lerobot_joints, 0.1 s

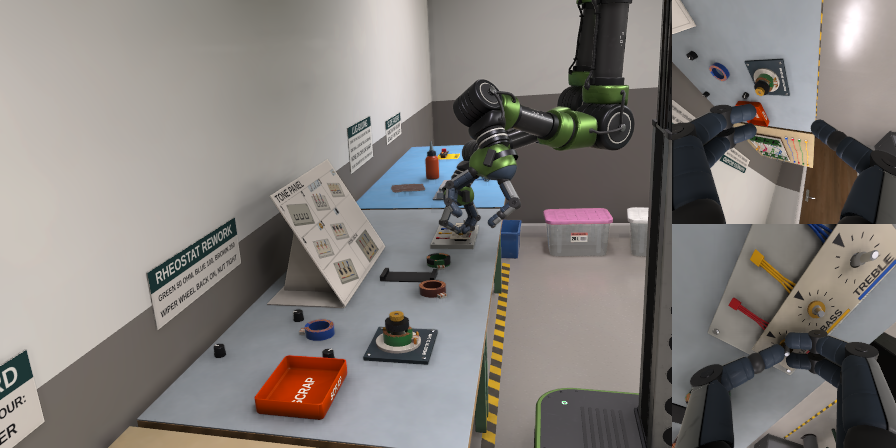R joints -34 0 79 7 -40 169, 444 32 32, 0 0 -100, -76 -65 0, 0, tips 0 -8 129, 12 10 131, -12 9 131. L joints 42 -3 115 -37 -106 -56, 345 557 229, 31 39 -87, -94 24 -23, 56, tips 0 37 134, 12 -36 136, -12 -36 136. Torso joints 836. Base. Camera 213 1723 572, 32 -91 -28, -95 -31 -9
{"right_j1.pos": -33.6, "right_j2.pos": 0.5, "right_j3.pos": 79.3, "right_j4.pos": 7.4, "right_j5.pos": -40.1, "right_j6.pos": 168.7, "right_grip.pos": 0, "right_thumb_x.pos": 0.0, "right_thumb_y.pos": -7.8, "right_thumb_z.pos": 128.5, "right_index_x.pos": 11.5, "right_index_y.pos": 9.6, "right_index_z.pos": 131.4, "right_middle_x.pos": -11.5, "right_middle_y.pos": 8.9, "right_middle_z.pos": 130.7, "left_j1.pos": 41.6, "left_j2.pos": -3.3, "left_j3.pos": 114.6, "left_j4.pos": -37.3, "left_j5.pos": -105.6, "left_j6.pos": -55.5, "left_grip.pos": 44, "left_thumb_x.pos": 0.0, "left_thumb_y.pos": 36.9, "left_thumb_z.pos": 134.4, "left_index_x.pos": 11.5, "left_index_y.pos": -35.8, "left_index_z.pos": 135.6, "left_middle_x.pos": -11.5, "left_middle_y.pos": -36.1, "left_middle_z.pos": 136.2, "t1.pos": 835.8, "forward.pos": 0.0, "left.pos": 0.0, "turn_left.pos": 0.0}

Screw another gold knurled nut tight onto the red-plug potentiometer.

{"right_j1.pos": -33.6, "right_j2.pos": 0.5, "right_j3.pos": 79.3, "right_j4.pos": 7.4, "right_j5.pos": -40.1, "right_j6.pos": 168.8, "right_grip.pos": 0, "right_thumb_x.pos": 0.0, "right_thumb_y.pos": -10.3, "right_thumb_z.pos": 128.5, "right_index_x.pos": 11.5, "right_index_y.pos": 9.6, "right_index_z.pos": 129.9, "right_middle_x.pos": -11.5, "right_middle_y.pos": 9.8, "right_middle_z.pos": 130.2, "left_j1.pos": 41.6, "left_j2.pos": -3.4, "left_j3.pos": 114.6, "left_j4.pos": -37.3, "left_j5.pos": -105.6, "left_j6.pos": -55.5, "left_grip.pos": 44, "left_thumb_x.pos": 0.0, "left_thumb_y.pos": 36.3, "left_thumb_z.pos": 134.3, "left_index_x.pos": 11.5, "left_index_y.pos": -35.7, "left_index_z.pos": 135.7, "left_middle_x.pos": -11.5, "left_middle_y.pos": -36.0, "left_middle_z.pos": 136.2, "t1.pos": 835.8, "forward.pos": 0.1, "left.pos": 0.0, "turn_left.pos": 0.0}
